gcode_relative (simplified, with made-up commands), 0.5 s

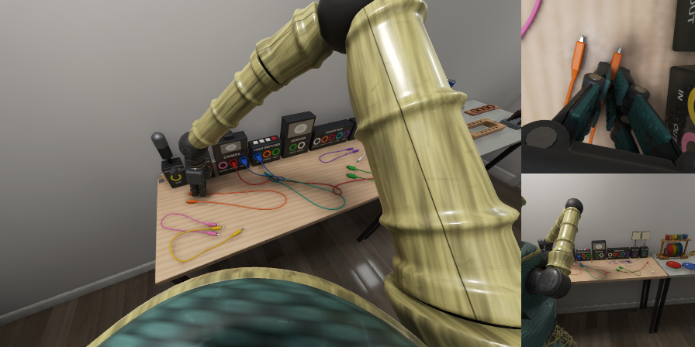R 547 289 862, -2 17 -98, 99 13 0, 8. Base. Head 5 46. Camera 131 6 1415, 70 6 -72, 8 -100 0

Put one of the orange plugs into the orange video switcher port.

G91 G1 X0.3 Y-1.1 Z34.4 A-0.7 B1.6 C-1.4 S0.0
